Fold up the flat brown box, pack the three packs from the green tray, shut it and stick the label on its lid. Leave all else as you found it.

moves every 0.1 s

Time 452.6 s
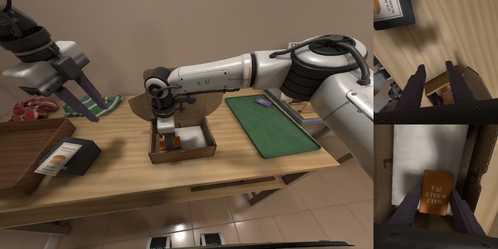C545 R483603326500600503513503401054e554519304 L433560325507599515523484596039e375508264 E497546

hold
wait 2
R499500500500500500518
hold
R500500500
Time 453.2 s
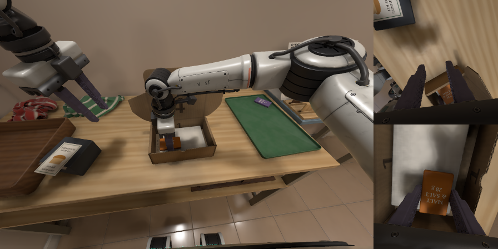C545 R483603326500600503513503401054e554520304 L433560325507599515523484596039e375508264 E497546

hold
hold
hold
R500494500
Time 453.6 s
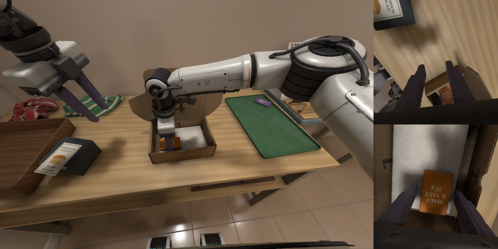C545 R483603326500600503513503401072e554520304 L433560326507599515523484596039e375508264 E497546

R500484500
R500473500
R500464500
R508461501
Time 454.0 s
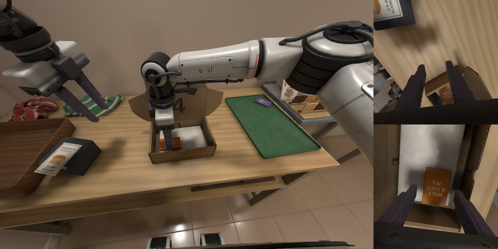C545 R483592326499600504513504401072e555514303 L433560325507599515523484596039e375508264 E497546

R521465502501498498500
R534475503501497497500
R544488503501496497500e536488494
R551496504501495497500
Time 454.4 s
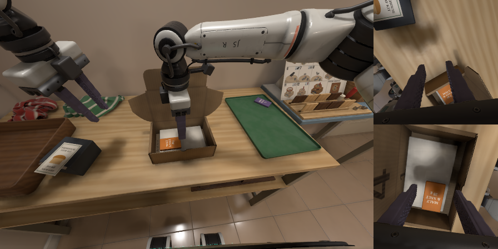C545 R497581327502600505517505402072e567507301 L433560326507599515523484596039e375508264 E497546

R552498504501495496500
R552497505501496496500
R552497505501495496500
R553498504501495496500
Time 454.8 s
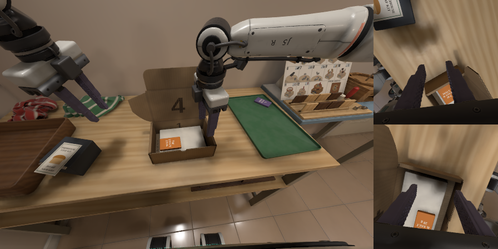C545 R520579329507599508525506403072e585507296 L433560326507599515523484596039e375508264 E497546

R552498504501496496500e536499483
R552497507501495495500
R551497509501495495500
R549498515502495495500
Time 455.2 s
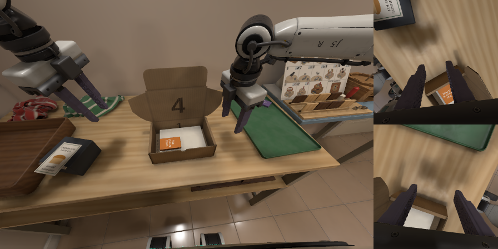C545 R543578331512599510532506405072e601508288 L433560326507599515523484596039e375508264 E497546

R547499521502494495500
R544500528502493495500
R540501534502493494500e507501495
R537502538502493494500
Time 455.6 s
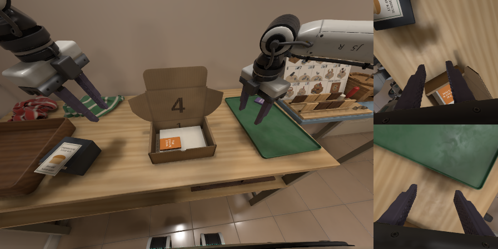C545 R563578342518597514542506409072e607510283 L433560326507599515523484596039e375508264 E497546

R534501541503492494500
R533502541503492494500
R532501542503492494500
R532501542503492494500
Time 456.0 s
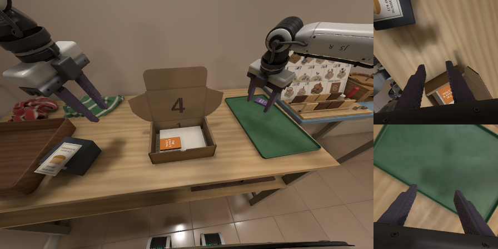C545 R579579360524595520553504415072e606512285 L433560325507599515523484596039e375508264 E497546

R532501542504492494500
R532502542504492494500
R532502543504492494500
R532502543503493494500
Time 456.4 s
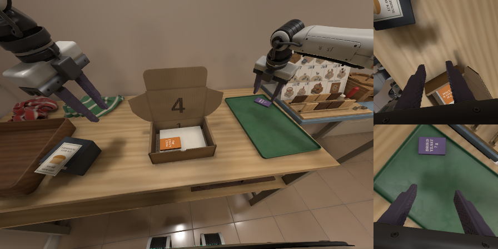C545 R594580378529592527563502422072e601516290 L433560325507599515523484596039e375508264 E497546

R531504542503493494500
R528511539503493495500
R524521533503495497500
R518525524502497498500
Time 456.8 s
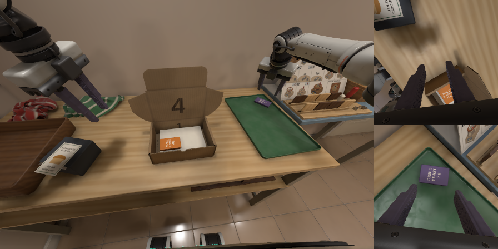C545 R607585393533589532570500428072e591523297 L433560325507599515523484596039e375508264 E497546

R510521515
R503513508
hold
hold
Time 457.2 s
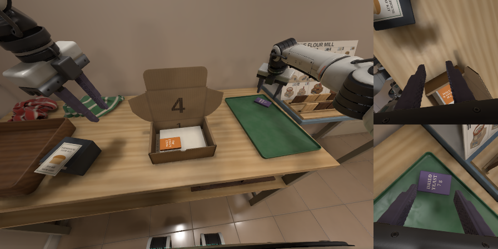C545 R610591397533589533571500429072e586528300 L433560326507599515523484596039e375508264 E497546

R500500501
hold
hold
R501500499 L501500500
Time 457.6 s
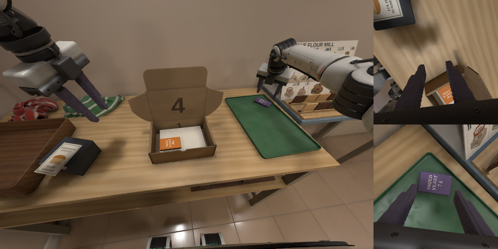C545 R610591398533588533571500429072e586528300 L433560326507599515523484596039e375508264 E497546

R503500498500501500500 L502500501 B500500503
R504500498 L503500502500501500500 B500500506
R504500497500501500500 L503500502 B500500509
R507500496 L504500503500501500500 B500500512
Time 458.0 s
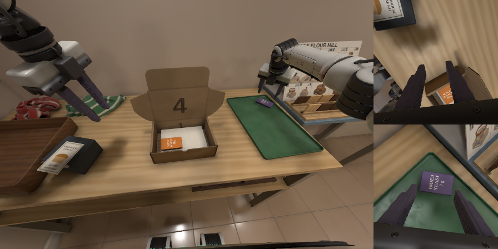C545 R612591397534588533570500428072e588528299 L434561326507599515523484596039e376508265 E497546

R511500494500502500500 L506500504500502500500 B500500515
R514500491500502500500 L508500505500502500500 B500500517
R517500489500503500500 L510500506500502500500 B500500519
R520500487500503500500 L513500506500503500500 B500500520
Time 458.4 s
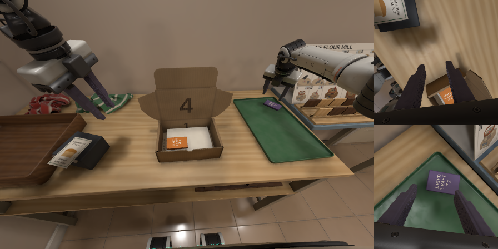C545 R618591393535588532567500426072e594527296 L438561328507599515526484595039e378507268 E497546

R522500486500503500500 L514500507500504500500 B500500521
R524500484500504500500 L515500508500504500500 B500500522
R524500483500504500500 L516500508500504500500 B500500522
R524500482500504500500 L516500508500504500500 B500500522
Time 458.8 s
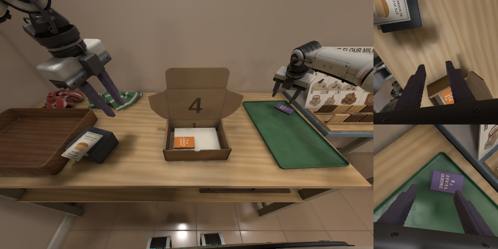C545 R628591386537588530563500423072e603525291 L444561331508599514532484594039e383506273 E497546

R525500481500504500500 L517500508501504500500 B500500521
R524500481500504500500 L517500508501504500500 B500500520
R524500481500504500500 L516500507500504500500 B500500518
R522500482500504500500 L516500506500504500500 B500500516
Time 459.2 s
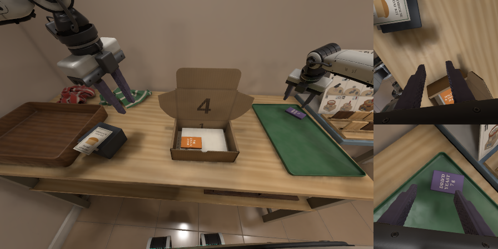C545 R639591377539588528558500419072e612525283 L452561335509599514538484591039e388505278 E497546

R520501483500504501500e512496489 L515500506500504500500 B500500514
R518500485500503500500 L513500505500503500500e509496506 B500500512
R515500487500503500500 L511500504500502499500e507496504 B500500508
R512500489 L509499503500502499500 B500500505
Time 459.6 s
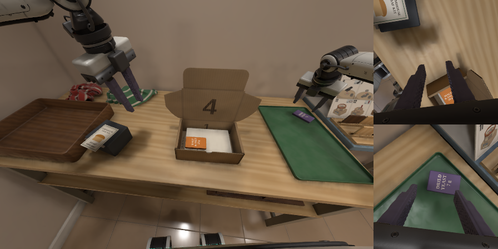C545 R646591370540588526554500416072e617523278 L458561337510599513542484589039e393504281 E497546

R510500491499502500500 L508500503500502500500
R508500493 L506500502
R506500495500501500500 L504500501500501500500
R503500497 L502500501
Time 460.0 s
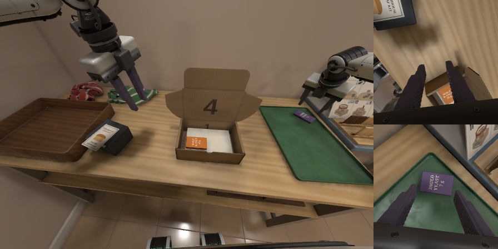C545 R650591367540588525552500415072e618523276 L461560337510599513544484588039e395503283 E497546

R501500498 L501500501
hold
hold
hold
R500500500500500500530
